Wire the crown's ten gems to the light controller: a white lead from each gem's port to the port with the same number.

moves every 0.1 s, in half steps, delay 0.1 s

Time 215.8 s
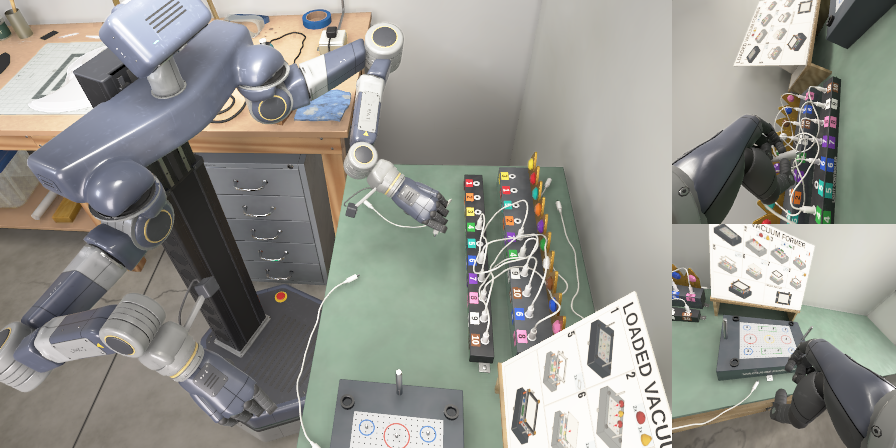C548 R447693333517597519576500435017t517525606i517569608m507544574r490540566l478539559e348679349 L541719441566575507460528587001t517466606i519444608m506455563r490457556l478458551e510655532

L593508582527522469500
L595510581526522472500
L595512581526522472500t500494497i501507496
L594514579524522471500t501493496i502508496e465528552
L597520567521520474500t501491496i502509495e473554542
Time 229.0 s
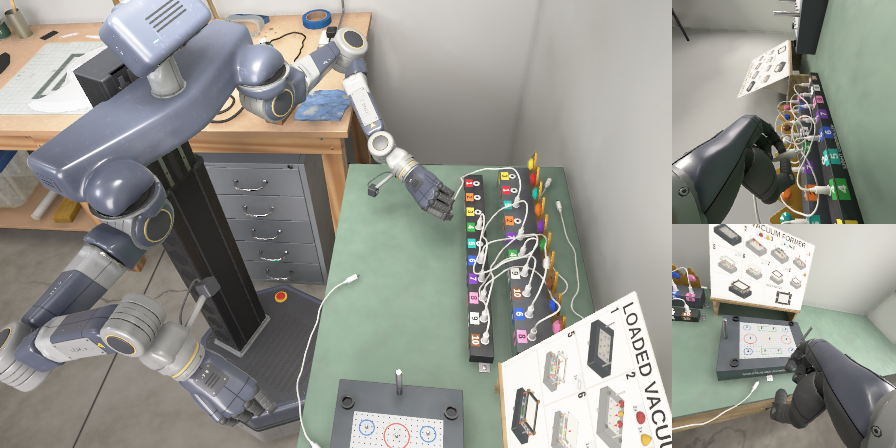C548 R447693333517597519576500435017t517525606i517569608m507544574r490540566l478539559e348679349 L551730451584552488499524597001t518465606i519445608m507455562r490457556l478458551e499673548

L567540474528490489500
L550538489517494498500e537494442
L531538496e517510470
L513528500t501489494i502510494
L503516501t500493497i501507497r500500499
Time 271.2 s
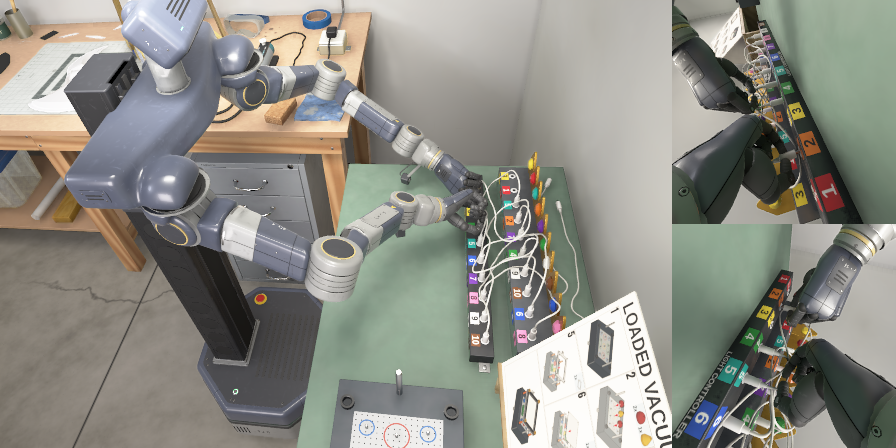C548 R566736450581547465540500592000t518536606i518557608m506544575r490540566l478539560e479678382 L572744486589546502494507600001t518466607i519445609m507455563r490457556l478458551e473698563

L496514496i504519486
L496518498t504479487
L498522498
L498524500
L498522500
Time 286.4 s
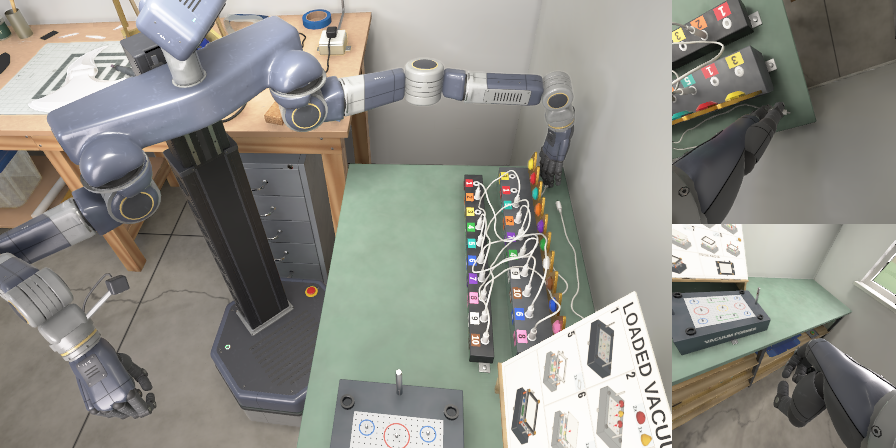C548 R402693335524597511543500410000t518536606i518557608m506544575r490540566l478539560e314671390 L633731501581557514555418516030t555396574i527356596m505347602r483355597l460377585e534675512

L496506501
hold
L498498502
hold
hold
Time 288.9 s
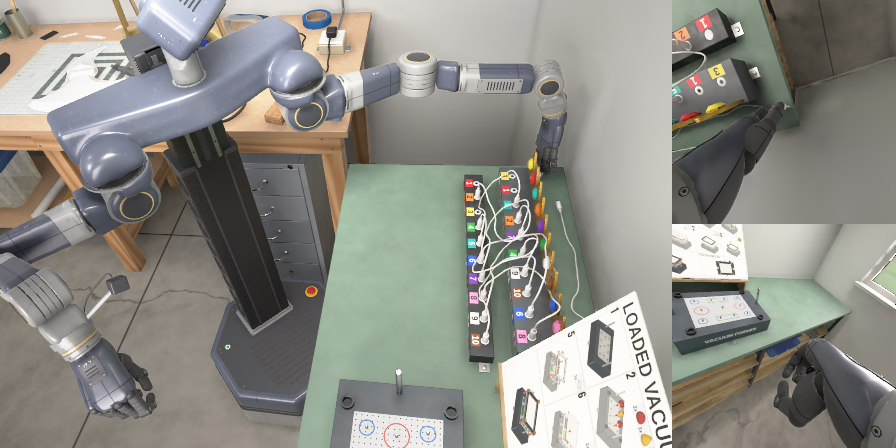C548 R402693335524597511543500410000t518536606i518557608m506544575r490540566l478539560e314671390 L633723511584553513551416517030t555396574i527356596m505347602r483355597l460377585e531671521

L506394499499500494500
L506396501499500494500
L502406500
L494418501499500496500
L482434503499498492500e484470529
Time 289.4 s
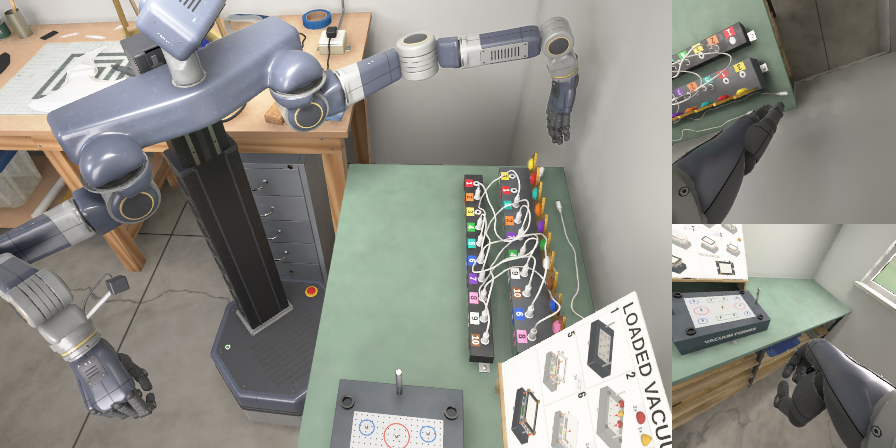C548 R402693335524597511543500410000t518536606i518557608m506544575r490540566l478539560e314671390 L634696511586550513548414518030t555396574i527356596m504347602r483355597l460377585e531660521

L473448507498498486500e469480556
L467462509497498482500
L469474507497498484500
L480486503498500490500
L492494499
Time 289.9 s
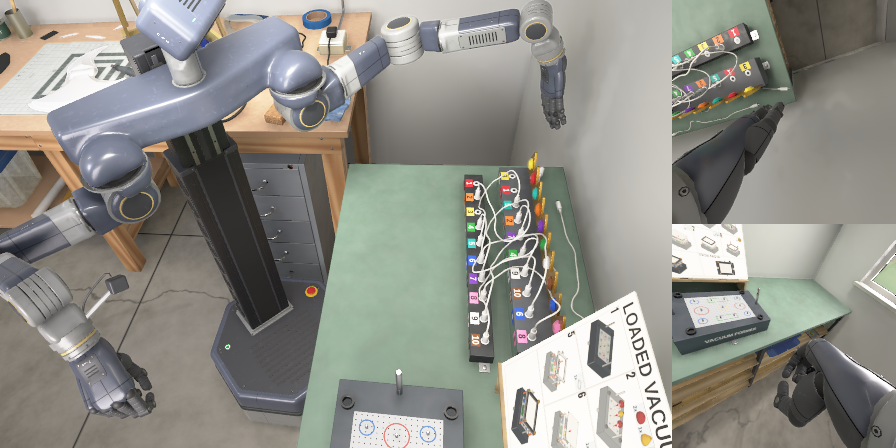C548 R402693335524597511543500410000t518536606i518557608m506544575r490540566l478539560e314671390 L628687513591539513536409520030t555396574i527356596m504347602r483355597l460377585e523657534

L498498500
hold
hold
hold
Lt503502501i499502502m500501501
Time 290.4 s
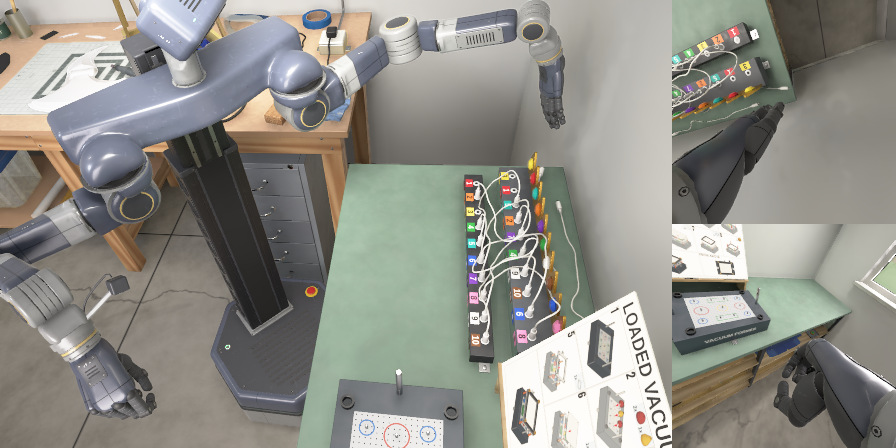C548 R402693335524597511543500410000t518536606i518557608m506544575r490540566l478539560e314671390 L628687513591539513536409520030t555396574i527356596m504347602r483355597l460377585e523657535

Lt519519512i496510511m499517513r500509509l500501501
Lt522548530i492520518m499570522r502549524l502517513
Lt500576544i490528521m501601490r505591504l510559515
Lt456590540i492526516m503585461r507590464l517579486
Lt445571521i496519509m503540456r506552447l515561461
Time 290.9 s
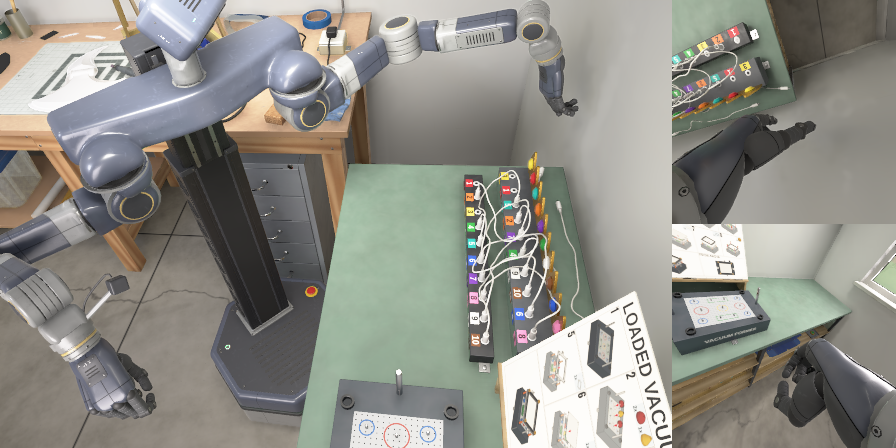C548 R402693335524597511543500410000t518536606i518557608m506544575r490540566l478539560e314671390 L628687513591539513536409520038t562469620i516384619m505448600r488446604l467437600e523657535

Li499510504r503514463l512524461
Lt482519497m500502493l505502482
Lt489507498m500500495l501500495
hold
Ll500500499
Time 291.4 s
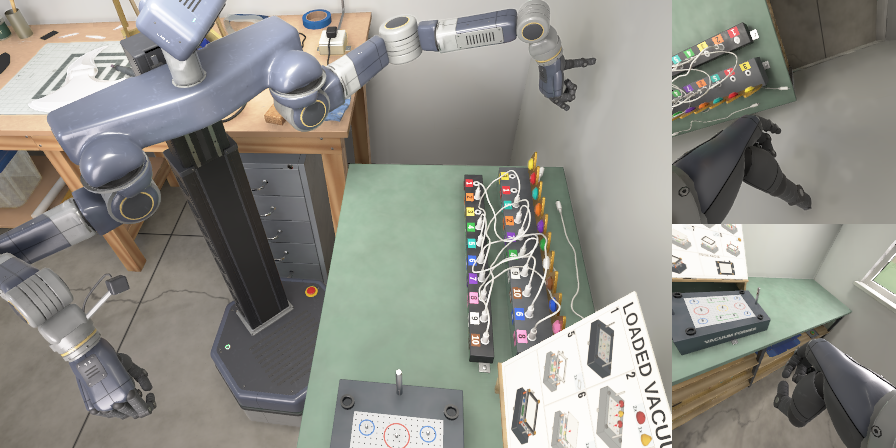C548 R402693335524597511543500410000t518536606i518557608m506544575r490540566l478539560e314671390 L628687513591539513536409520071t516512623i515394623m506457575r491460567l479461561e523657535

L496500501498498498500t499497501i500510502m500500499l500500499
L494508503486484500500t500489501i500518498
L493520507474470502500i500517496
L493528507466458505500t500488500i500514487
L491532510461450506500t500491496i501512485
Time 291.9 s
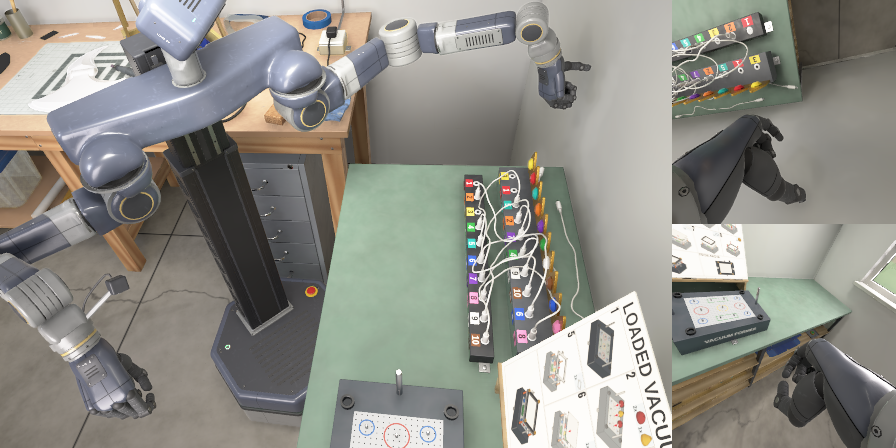C548 R402693335524597511543500410000t518536606i518557608m506544575r490540566l478539560e314671390 L627691514587544524531415542049t515500624i515415619m506457574r491460567l479461560e523661535

L491532510456448505500t500489490i501511489
L492534511456448505500t500488483i501510495e499518504
L494532511456448505500t501490486i501506499
L493532509457446507500t501490492i501505500
L491534506457446509500t501492498i500501500
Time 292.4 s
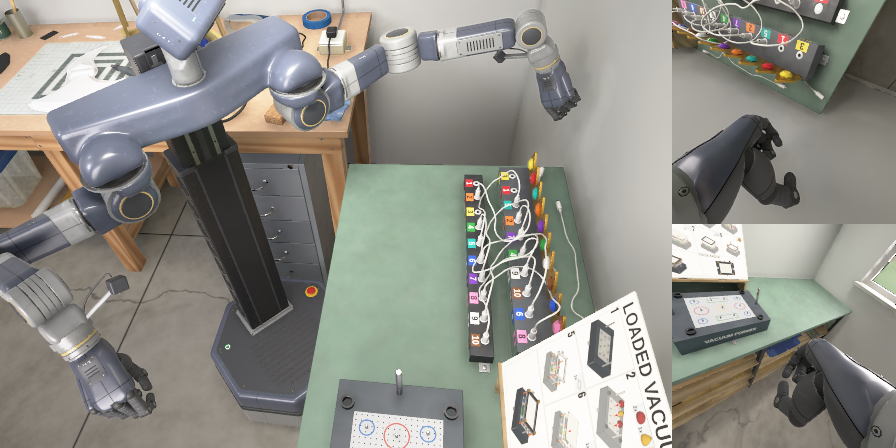C548 R402693335524597511543500410000t518536606i518557608m506544575r490540566l478539560e314671390 L625701517566563541504442581024t517483607i517430608m506457574r491460567l479461560e523667536

L492532501457448509500t500496499i501506499m500500499r499500499l500500499
L492532501457448511500t500500499i500501500m500500499l501500500
L492532499458448513500t500499499m500500501
L491530497458448513500i500499500m500500501e496520501
L491530497458448513500t500493498i501506497m500500498r500500498l500500499e493516505
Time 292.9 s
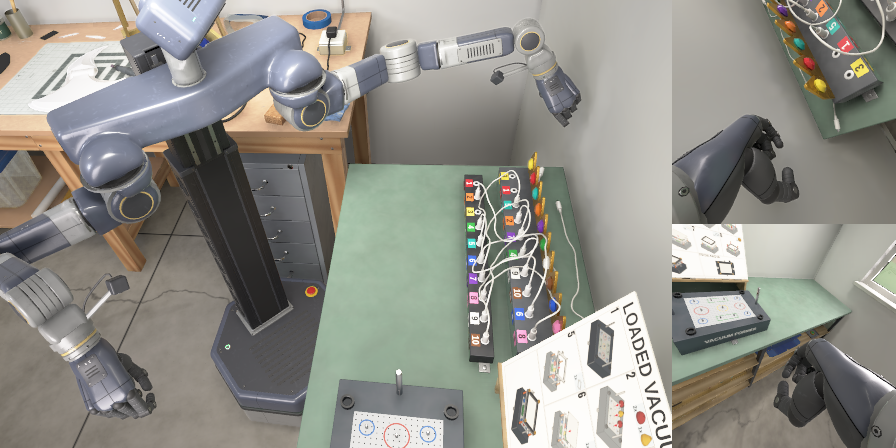C548 R402693335524597511543500410000t518536606i518557608m506544575r490540566l478539560e314671390 L622711516537585537464476590018t517477606i517432608m506457575r490460566l479461559e523673536

L492532499458448513500t500498500i499499500m500500499r501500500l499500500
L494532499458448513500i499498501r500500501l500500501
L495528497458450515500m500500501r500500501l500500501
L497526496458450517500m500500501
L497524496456450517500
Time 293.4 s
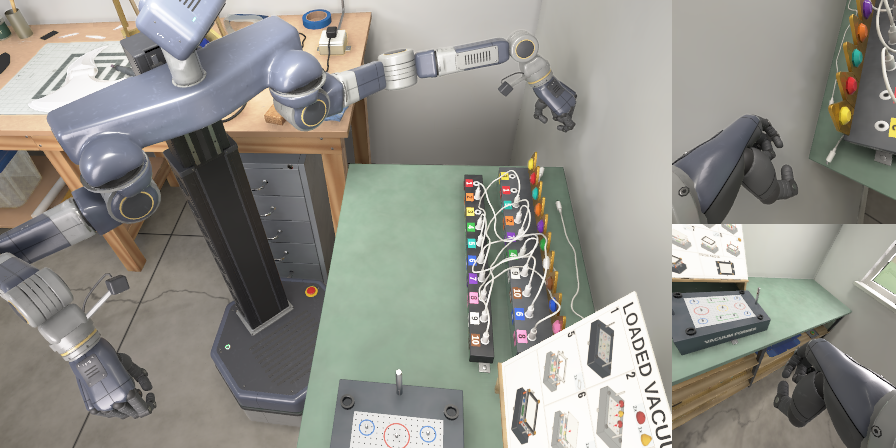C548 R402693335524597511543500410000t518536606i518557608m506544575r490540566l478539560e314671390 L620720515511599511426501568016t517475606i517431608m506457574r490460566l478461560e521680536

L497524496457450519500
L498524498459450519500e494518501
L499526496459450519500e490520502
L497540496459450519500e488530502
L495558497460454517500e486540500
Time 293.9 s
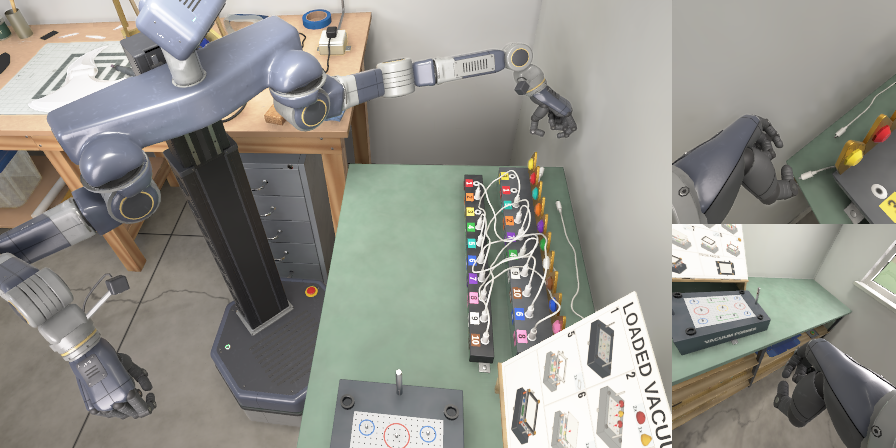C548 R402693335524597511543500410000t518536606i518557608m506544575r490540566l478539560e314671390 L619729512497596473403504525016t517475606i517431608m506457574r490460566l478461560e519686536

L496584499472468513500
L498604500487484506500
L498600498496494501500
L498578498
L498542500
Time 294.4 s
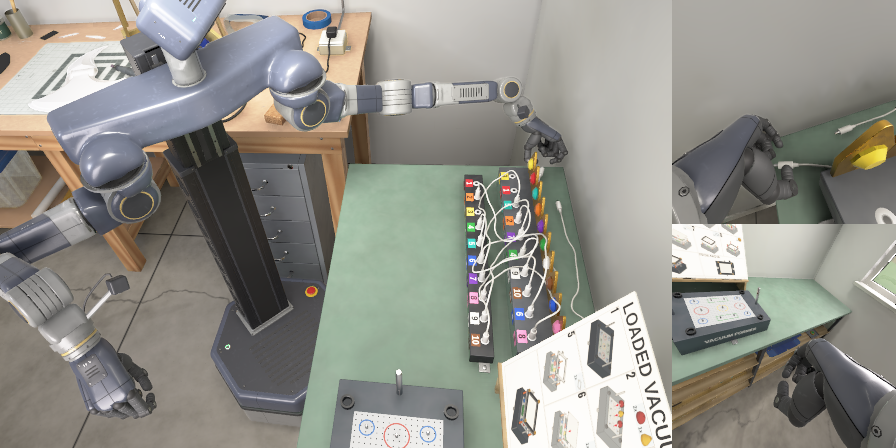C548 R402693335524597511543500410000t518536606i518557608m506544575r490540566l478539560e314671390 L619753511497591459400500509016t517475606i517431608m506457574r490460566l478461560e518697530

L498512500
L498498502
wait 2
L498498500
L498500500t501496500i501504500
L498510502t501495500i501505500
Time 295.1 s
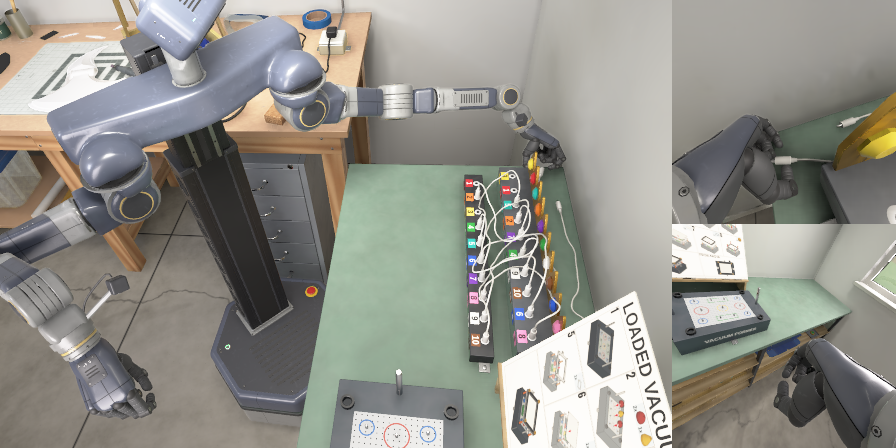C548 R402693335524597511543500410000t518536606i518557608m506544575r490540566l478539560e314671390 L619755511497591460400500509015t517475606i517432608m506457574r490460566l478461560e519698529

L499518504i501505500
L498520502i500505500
L498514502t500498500i500505500
L498506500i500505500
Lt500497500i501505500
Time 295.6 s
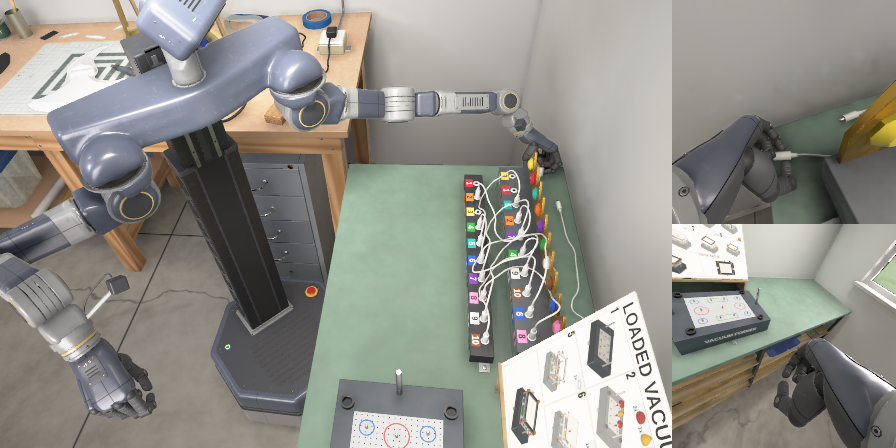C548 R402693335524597511543500410000t518536606i518557608m506544575r490540566l478539560e314671390 L619759512497591459400500509006t518469606i518440608m506457574r490460566l478461560e520699527

L498500500t500497500i501505500
Lt500496500i501505500
Lt500499500i500502499
Lt500495497i500505496m500500498r500500498l501500498
Lt501491495i502509494m500500497r500500497
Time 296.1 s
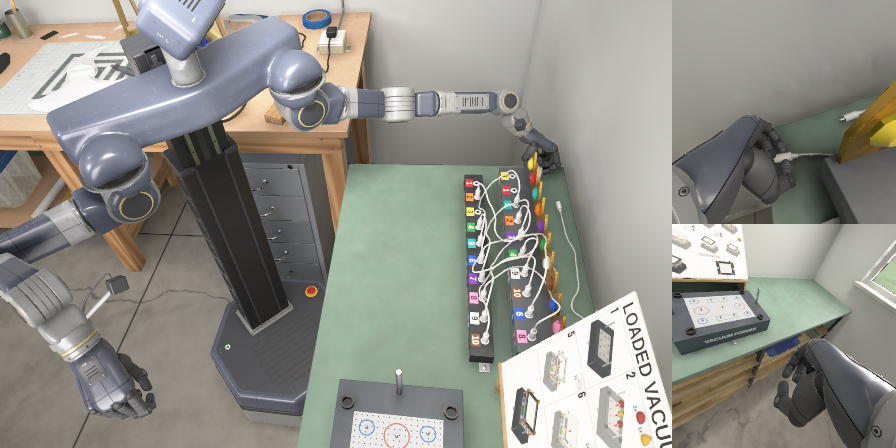C548 R402693335524597511543500410000t518536606i518557608m506544575r490540566l478539560e314671390 L619759512497591460400500509002t518467606i519444608m506457574r490460566l478461559e520699527

Lt500493496i501507496m500500497r500500497l501499497
L498492500t500497498i501503498m500500497r500500497
L498482500m500500497r500500497l501500497
L498470502m500500497r500500497l500500498
L498458502i500504498m500500497r500500497l500500498
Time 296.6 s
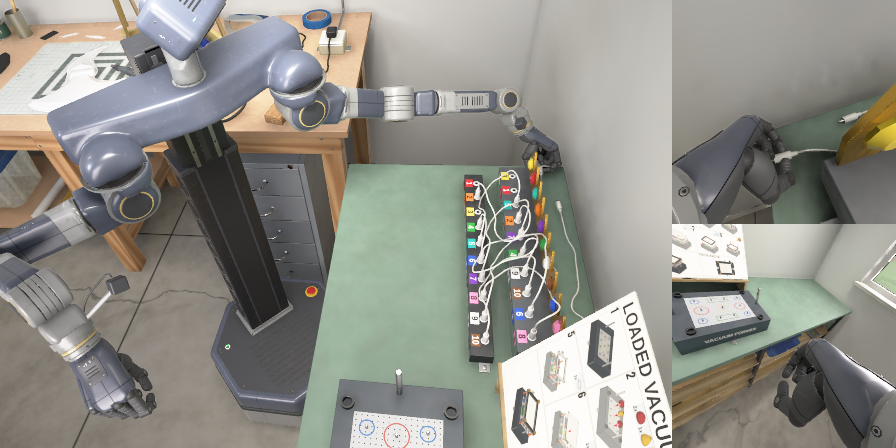C548 R402693335524597511543500410000t518536606i518557608m506544575r490540566l478539560e314671390 L619756511497591460400500509001t518466606i519443607m506457569r490460561l479461555e519698528

L498452500m500500497r500499497l500500498e497482521
L498454500e499480520
L498462500m500500497r500499498l500499498
L498470500
L498482502
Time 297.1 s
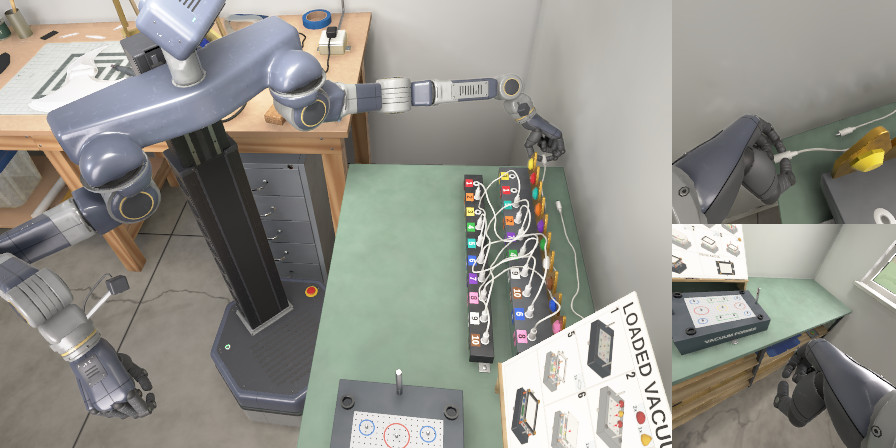C548 R402693335524597511543500410000t518536606i518557608m506544575r490540566l478539560e314671390 L619745512497591460400500509001t518466606i519443607m506456564r490459558l478460552e518694533

L498492500m500499499r500499499l500499499
hold
hold
Lm500499499r499499499
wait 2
L498492500498502498500
L498484502497504494500
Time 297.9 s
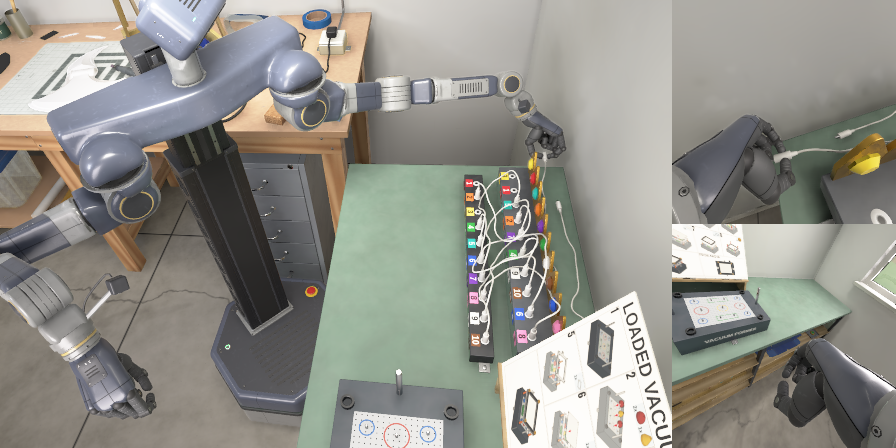C548 R402693335524597511543500410000t518536606i518557608m506544575r490540566l478539560e314671390 L619745511497591459400500509002t518466606i519443607m506455563r490458556l478459551e518694533

L498472502494506491500
L496464501494506491500
L496452501494506489500
L496440503491508485500
L496428501489508482500
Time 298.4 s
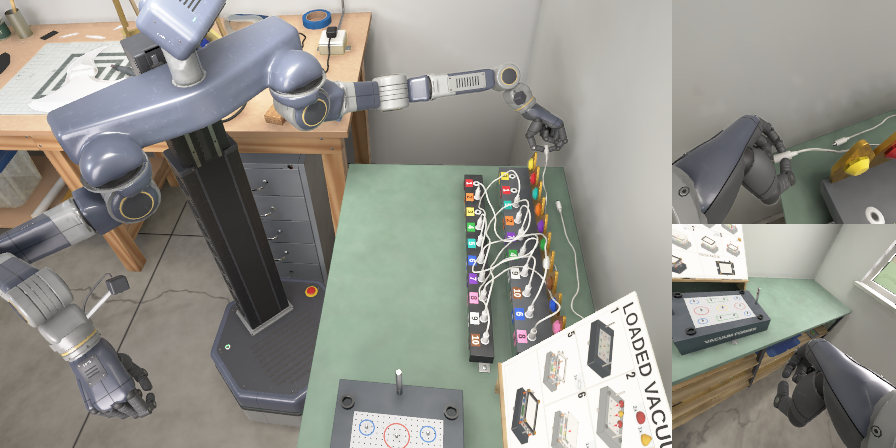C548 R402693335524597511543500410000t518536606i518557608m506544575r490540566l478539560e314671390 L619735511503589455402510514002t518466606i519443607m506455562r490458556l478459551e515694536

L496420499489508480500e485496519
L495408495488510478500e487492518
L493398493488512476500e490494514
L492386491485512472500e492494511
L492378489483512468500e493492509
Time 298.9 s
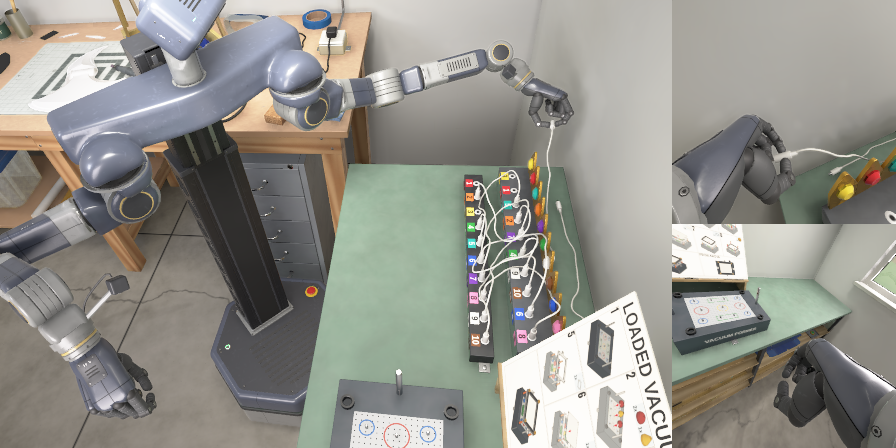C548 R402693335524597511543500410000t518536606i518557608m506544575r490540566l478539560e314671390 L619711510516582445408532521002t518466606i519443607m506455562r490458556l478459551e512693540

L490366489480512467500e499490506
L488358488480512465500t499496497i501505498e502490502
L486352486480512463500t499498498i501504499e510486498
L483350483479514461500t499496497i501505498e515482493
L479350481479514461500t499495497i501507497e518482489
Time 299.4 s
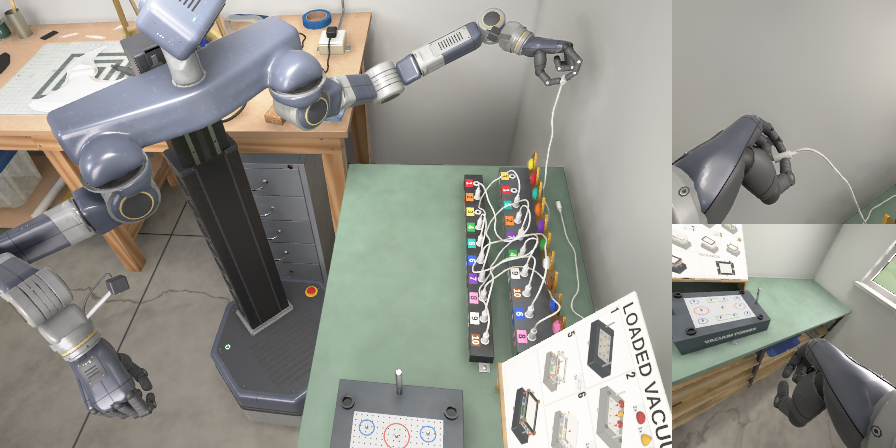C548 R402693335524597511543500410000t518536606i518557608m506544575r490540566l478539560e314671390 L617672506533562429426564522002t518466606i519443608m506455562r490458556l478459551e513689541

L475352482477512461500t499494496i501508496e518482489
L468354481477512461500t500493496i502509496
L462358480479512461500t500492495i502510495
L452370481481516460500t501491495
L444384481484520462500t501489494i502512494e521478482
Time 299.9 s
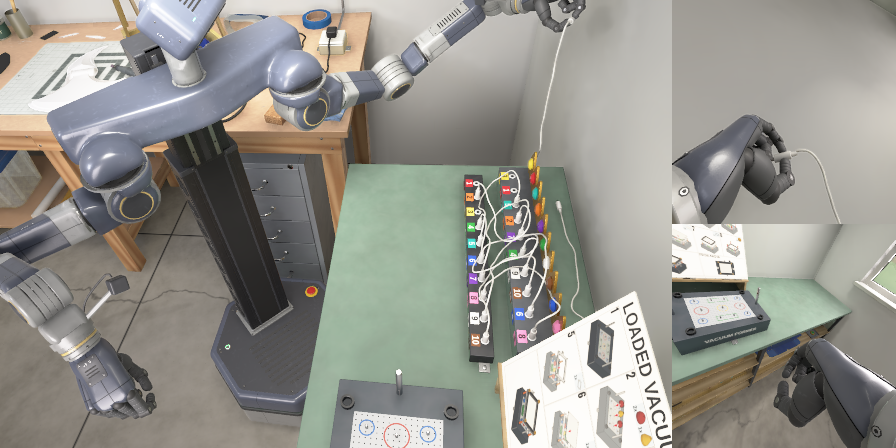C548 R402693335524597511543500410000t518536606i518557608m506544575r490540566l478539560e314671390 L609632500541533415457589514001t518465606i519444608m506455562r490458556l478459551e519684536

L435396484486522466500e518476487
L427408488489524467500e516476489
L423422490492526473500
L422436493495530481500
L418452497498532488500t500492495i502508496r500499499
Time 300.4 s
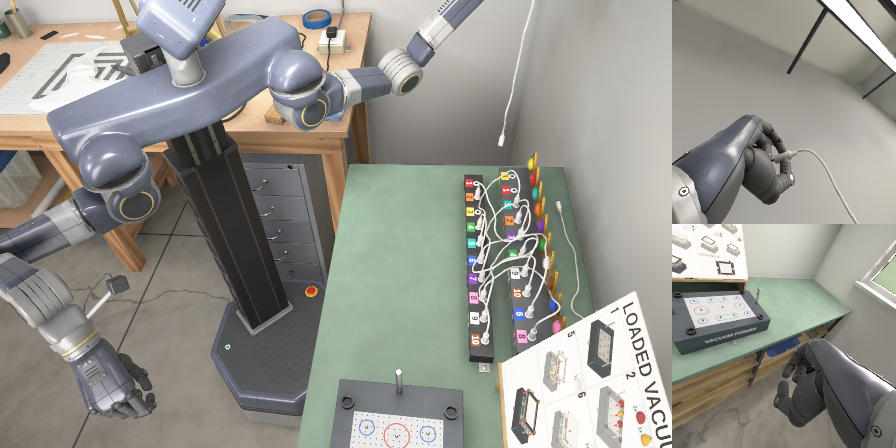C548 R402693335524597511543500410000t518536606i518557608m506544575r490540566l478539560e314671390 L590606495528514405488599511001t518466606i519445608m506455562r490458556l478459551e523678534

L417464501499532496500t500495497i501505498l500499499e509490490
L416478506502534502500e507496491
L416492506507536507500t500494497e507498491
L416506508510538514500t500493496i501508496e501506496
L416520510514540522500t500494497i501507497e503512493
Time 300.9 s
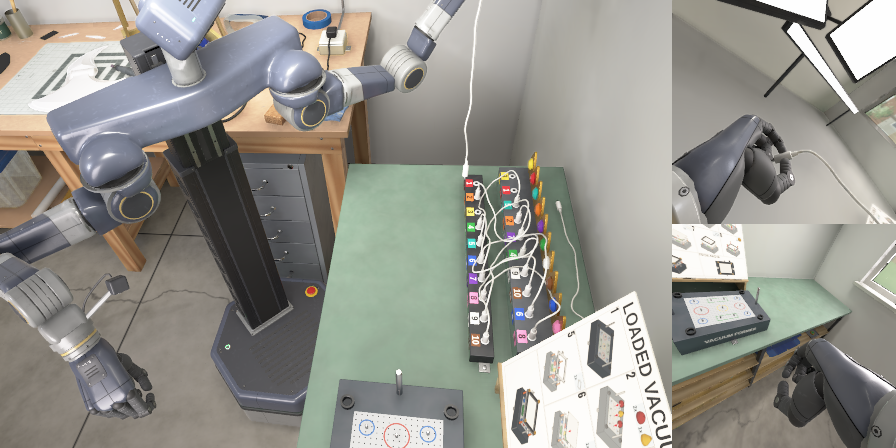C548 R402693335524597511543500410000t518536606i518557608m506544575r490540566l478539560e314671390 L567600496497516401492598516001t518466606i519444609m506455562r490457555l478458550e524677532

L419532515517542528500t500493496i501508496e498518498
L424540517519540531500t500492495i502509495
L432548515524536535500t500490494i502510494l501501500
L439552510526532534500i502511494
L446552507523526531500t501488493i502511493
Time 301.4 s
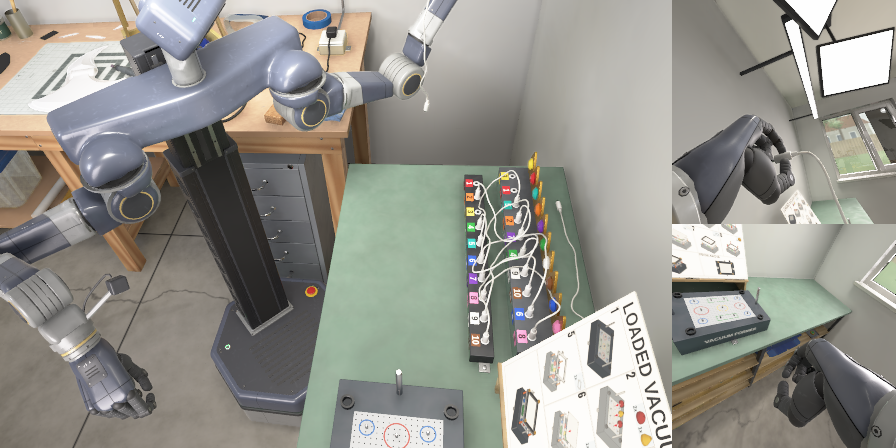C548 R402693335524597511543500410000t518536606i518557608m506544575r490540566l478539560e314671390 L545611499457526414474588539001t517466606i519444608m506455562r490457555l478458551e521684534

L454552503522522525500e491534495
L460552501523516517500e493530493
L465550496522512509500i498510494
L466548491518508499500
L468546489517504491500t503490494i496508496
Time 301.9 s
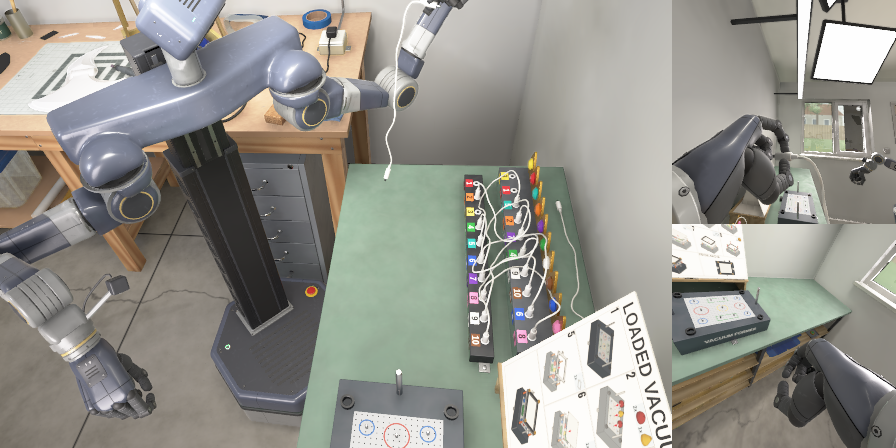C548 R402693335524597511543500410000t518536606i518557608m506544575r490540566l478539560e314671390 L534626499439533428468573561000t516465606i524446607m506455562r490457555l478458550e518693533

L471546484515502483500t503493496i496505498
L474544478514498475500t503495497i497505498
L477544473513494467500i500505498
L479544469511494458500e489512506
L480546463510494450500e488514504
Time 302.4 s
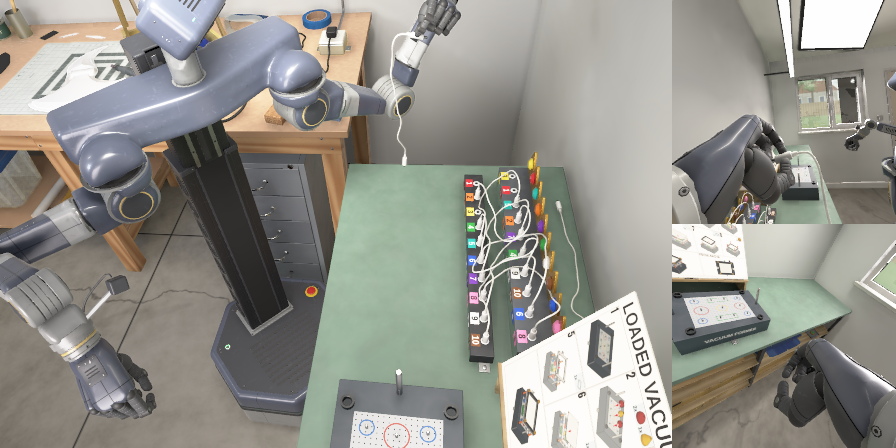C548 R402693335524597511543500410000t518536606i518557608m506544575r490540566l478539560e314671390 L527639493450555433483569570001t518466606i518444609m506455562r490457555l478458550e516697533

L481550457509494446500e494520491
L482552450510498448500e499526480
L483554448509504454500
L483558446510510460500i501506497
L481562444513514466500t500493496i501507496e488524490
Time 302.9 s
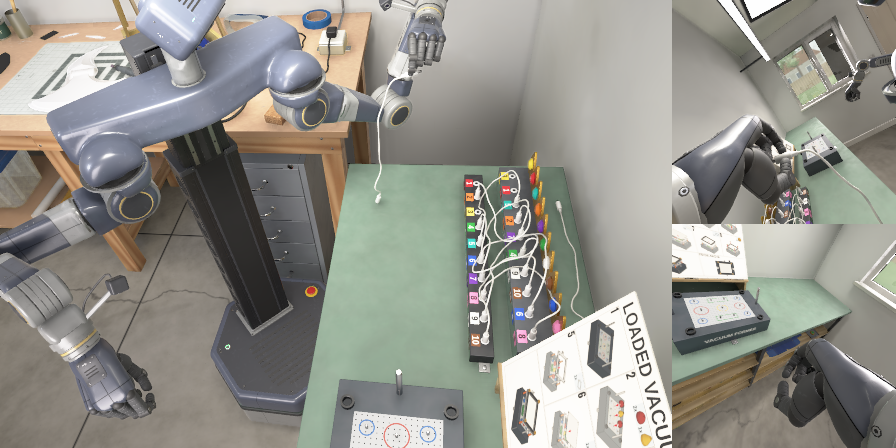C548 R402693335524597511543500410000t518536606i518557608m506544575r490540566l478539560e314671390 L524655480482577439514564576001t518466606i518444609m506455562r490457555l478458550e515705527

L478566443516518471500t500494497i501506497e484522499
L476570443517522477500t500493496i501507496e486518498
L476572439519526483500t501492495i502508495e490512500
L476576437522530488500t501491495i502509494e498504498
L473582434524536496500t501489494i502510494e505492503
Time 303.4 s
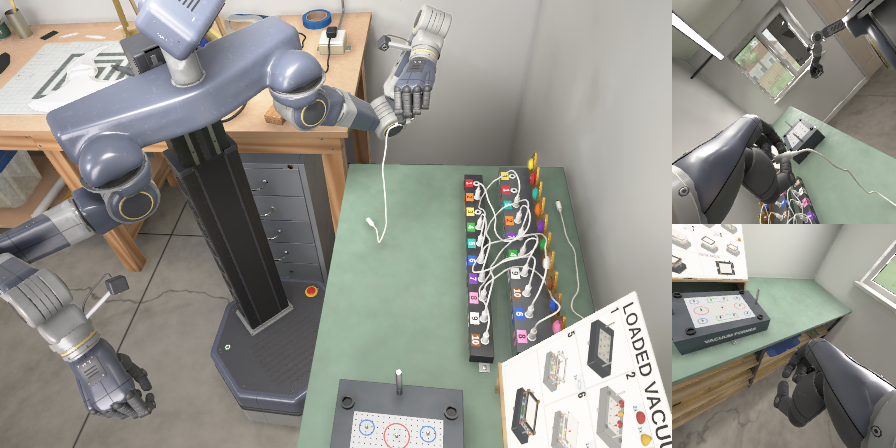C548 R402693335524597511543500410000t518536606i518557608m506544575r490540566l478539560e314671390 L519674464490589455543545578001t519466606i519444608m506455562r490457555l478458550e512708527

L472588428527540502500i502511494e514476510
L469592424529542503500t500488494e530464497
L471594420529542505500e547456476
L472596415530540507500e556462448
L471598411530536507500e555480416
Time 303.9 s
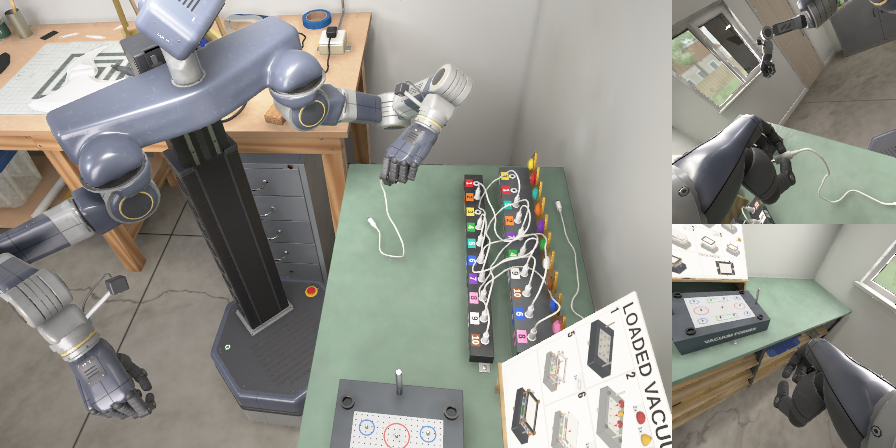C548 R402693335524597511543500410000t518536606i518557608m506544575r490540566l478539560e314671390 L510700444476596487571527565001t518466606i519445608m506455562r490457555l478458550e522700522

L473598407527534504500e545494393
L472598405523532502500e535498381
L473594409520528499500e523498381
L476588415518524497500e511498381
L481580418513520496500e501496384
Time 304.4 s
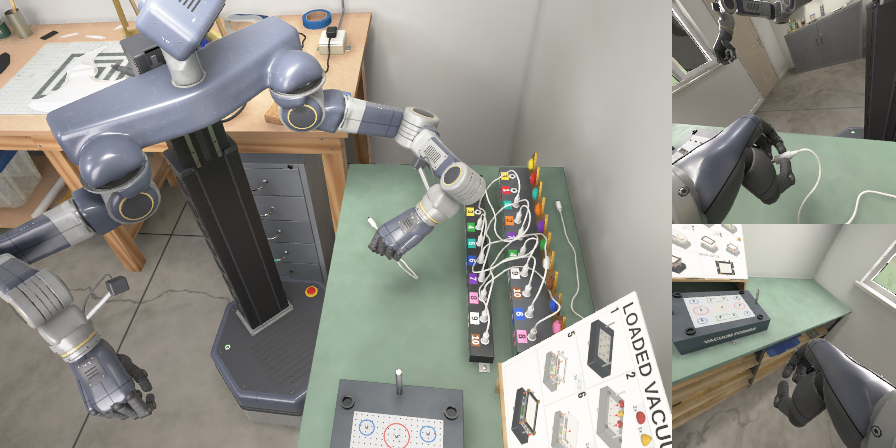C548 R402693335524597511543500410000t518536606i518557608m506544575r490540566l478539560e314671390 L503727420474595518588516545001t518465606i519445608m506455562r490457555l478458550e530699490

L481574424512518496500e492494392
L484566430509516494500
L487560435505512491500
L489552443503508491500
L490544451503506491500
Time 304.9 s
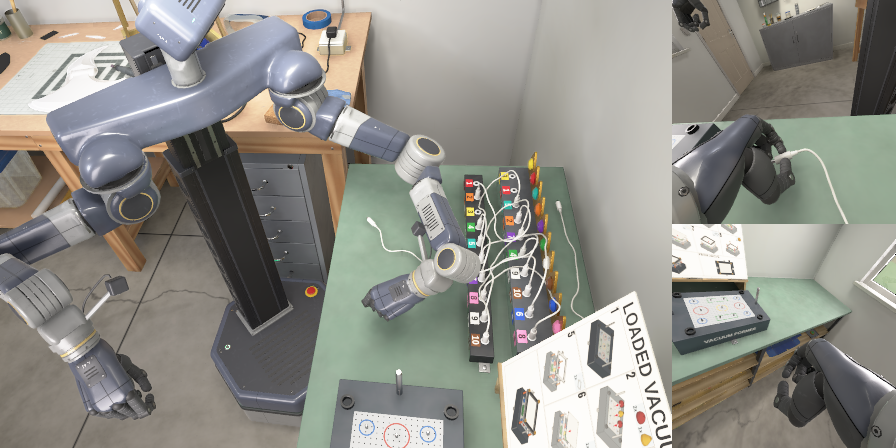C548 R402693335524597511543500410000t518536606i518557608m506544575r490540566l478539560e314671390 L499746401482593531594507533001t518465606i519445608m506455562r490457555l478458550e525697464

L491536459501504492500
L495528466499504492500
L496520476499504494500
L497516484499502496500t501492496i502508496
L499514492t500495497i501505497
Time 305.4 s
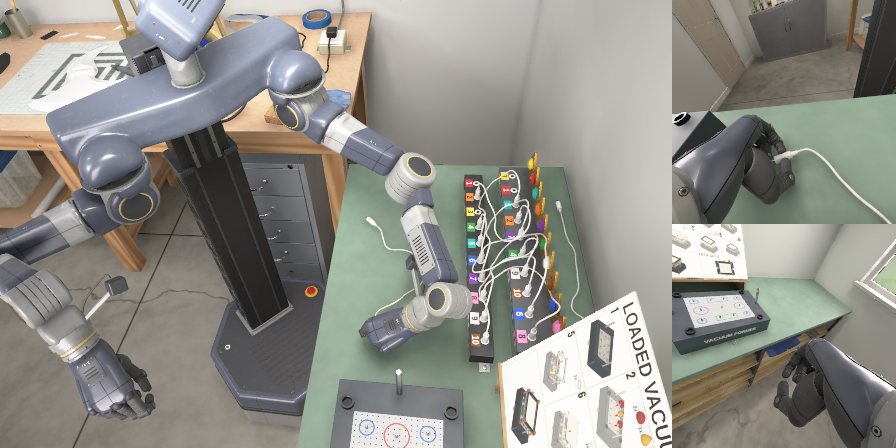C548 R402693335524597511543500410000t518536606i518557608m506544575r490540566l478539560e314671390 L497754391489594533596501528001t518466606i519445608m506455562r490457555l478458550e520696452

L500514500500500498500
L500512502
L501508504
L501504504
hold
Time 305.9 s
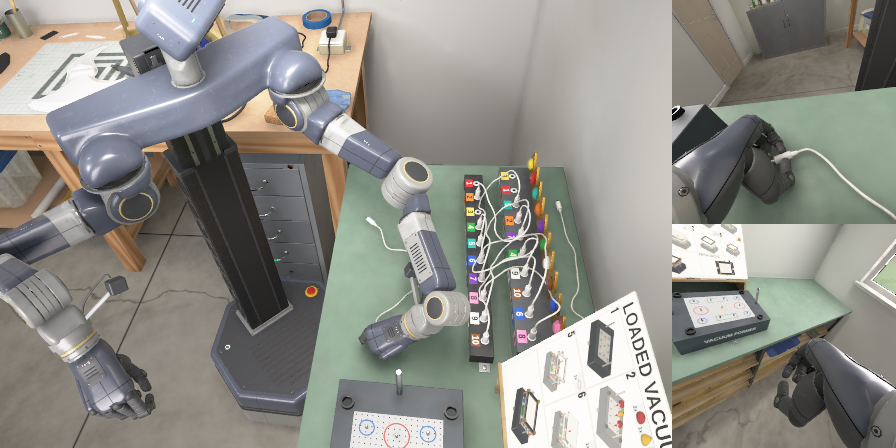C548 R402693335524597511543500410000t518536606i518557608m506544575r490540566l478539560e314671390 L497758390490594533596500528001t518466606i519444608m506455562r490457555l478458550e519697452

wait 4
L501498504
hold
hold
hold
Lt500498499i501503499
Lt500500501i500501500
Lt500502500i500499500
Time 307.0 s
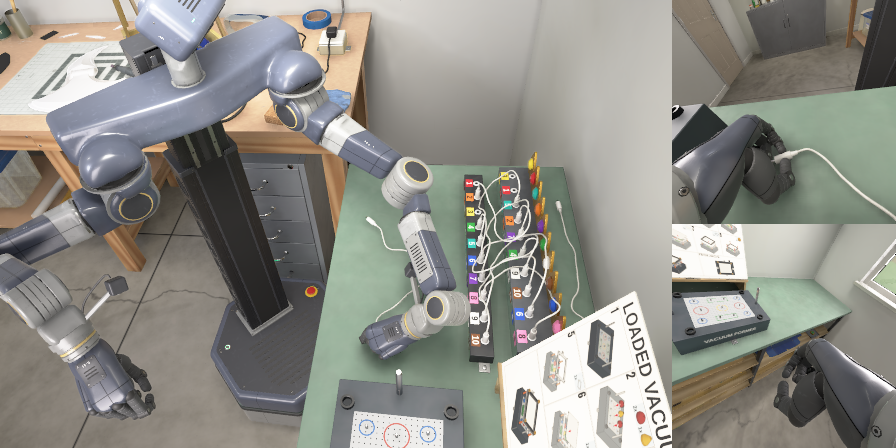C548 R402693335524597511543500410000t518536606i518557608m506544575r490540566l478539560e314671390 L497758390490594533596500528001t518466606i519444609m506455562r490457555l478458550e519697452

Lt500503499i499497499
Lt500504499i499496499
Lt500507501i499490499m500501503r500501502l500501501
Lt499507501i499489499m500501506r500502506l501502505
Lt499504500i499492500r500501504l500501504
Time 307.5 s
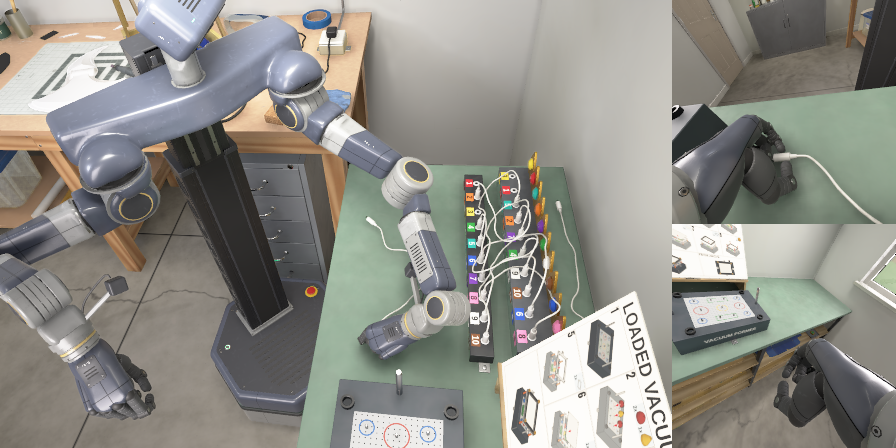C548 R402693335524597511543500410000t518536606i518557608m506544575r490540566l478539560e314671390 L497758390490594533596500528012t518473607i518436608m506455564r490458556l478459551e519697452

Lm500500506r500503504l501502504
Lm500500506r500501505l501501504
hold
L500496502l500499503
L500486502m500500501r500500502l500500501
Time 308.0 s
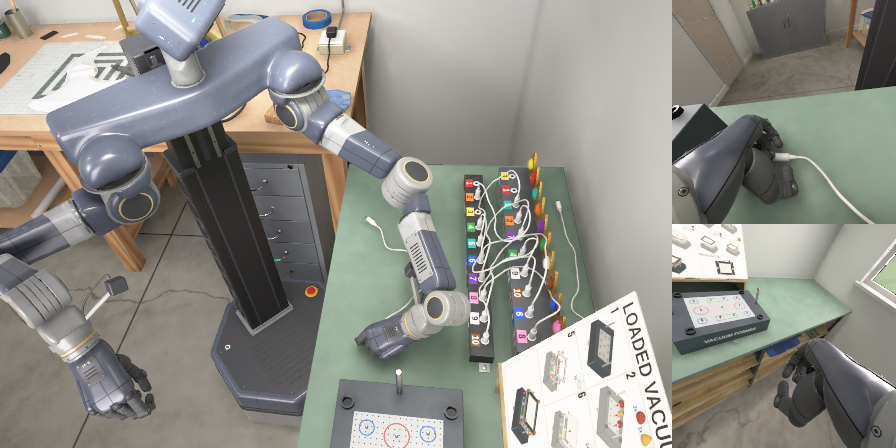C548 R402693335524597511543500410000t518536606i518557608m506544575r490540566l478539560e314671390 L497758390490594533596500528017t517475606i517431608m506456573r490460564l479461558e519697452

L501470504l500500501e511484502
L501450504e515476504
L500432502e515474508
L500426502e515474504
L501434504e512476500
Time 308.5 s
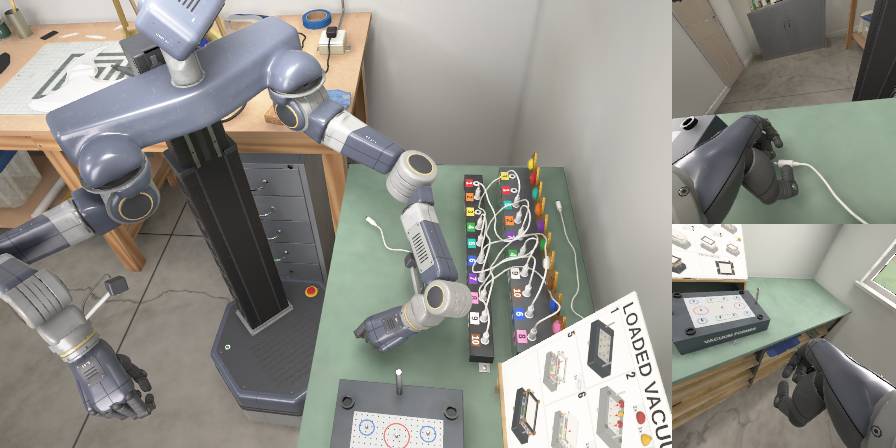C548 R402693335524597511543500410000t518536606i518557608m506544575r490540566l478539560e314671390 L498746390490594533596500528017t517475606i517431608m506456574r490460566l478461559e523692453

L498454502e506482499
L498478502
hold
hold
hold
hold
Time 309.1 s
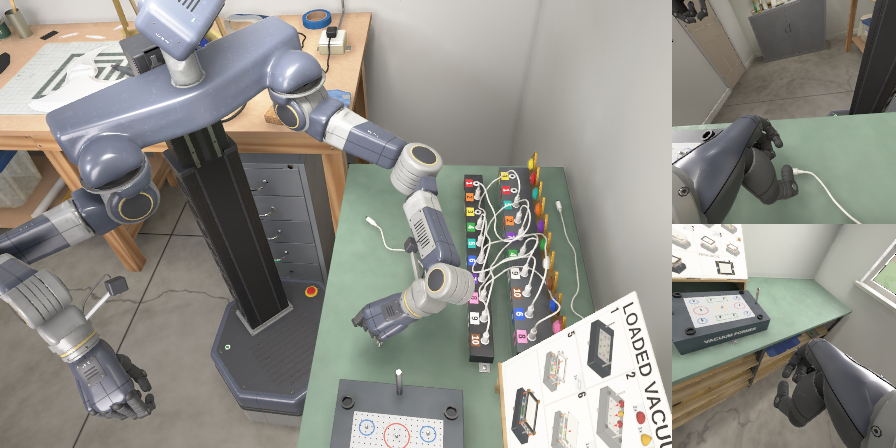C548 R402693335524597511543500410000t518536606i518557608m506544575r490540566l478539560e314671390 L497738390490594533596500528017t517475606i517431608m506456574r490460566l478461559e524689454

L500464502
L500428502
L501404504e512460496
L501400504e511452494
L500410502e507454493
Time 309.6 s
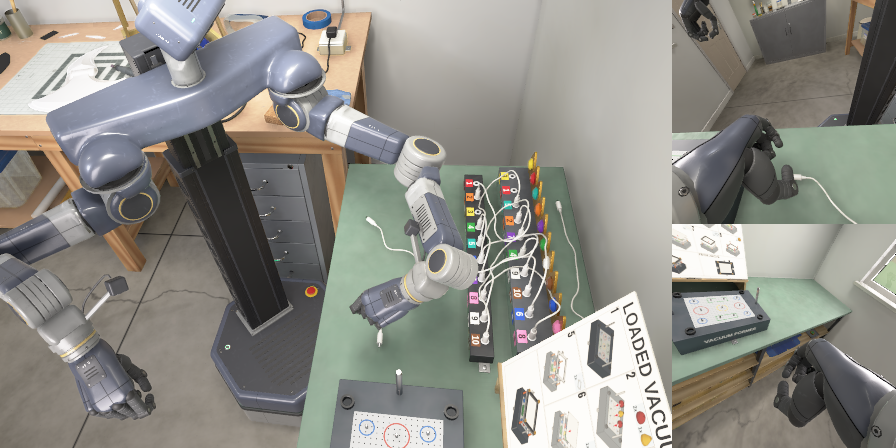C548 R402693335524597511543500410000t518536606i518557608m506544575r490540566l478539560e314671390 L498719390490594533596500528017t517475606i517431608m506456574r490460566l478461559e526681453

L498430502
L498458502
L500484502
hold
L501500504
